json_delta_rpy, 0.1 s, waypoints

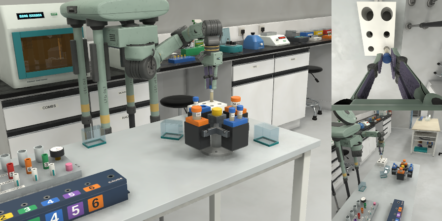R 445 226 927, -1 0 -100, -100 0 1, 18. Base. Camera 1645 -842 1302, -79 54 -29, 57 82 -4

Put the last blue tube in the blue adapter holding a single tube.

{"arm": {"position": {"x": 0.0, "y": 0.0, "z": 20.0}, "rotation": {"roll": -0.3, "pitch": -0.3, "yaw": -0.5}, "grip": 0.07}, "base": {"forward": 0.0, "left": -0.4, "turn_left": 0.0}}
